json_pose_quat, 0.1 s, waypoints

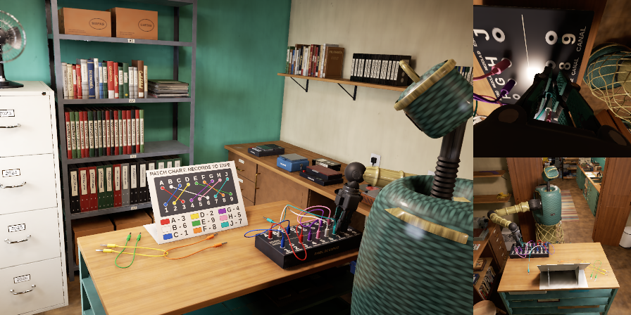R 500 -486 909, 9 15 -98, -86 52 0, 13. Camera -149 907 1575, 64 -72 -26, -74 -67 5
{"arm": {"position": [0.500, -0.486, 0.909], "rotation": [0.074, -0.490, 0.868, 0.044], "gripper": 0.013}}

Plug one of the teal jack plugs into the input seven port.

{"arm": {"position": [0.498, -0.488, 0.899], "rotation": [0.070, -0.490, 0.868, 0.048], "gripper": 0.000}}
